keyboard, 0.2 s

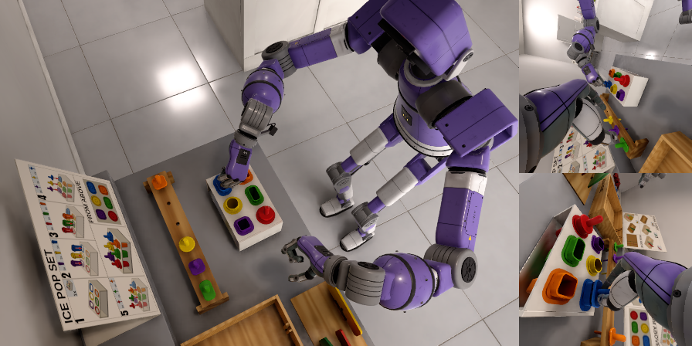R -67 1104 521, -56 82 -5, 7 -2 -100, 3, tips 16 34 124, 16 58 125, 7 45 62, -10 43 56. L 104 992 252, -60 79 -14, 22 0 -97, 32, tips 15 -14 124, 15 -80 126, 7 -43 74, -10 -40 66. Base. Camera 1234, 3 90 44, 100 -3 0

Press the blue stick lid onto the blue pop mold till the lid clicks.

R> f6 x3
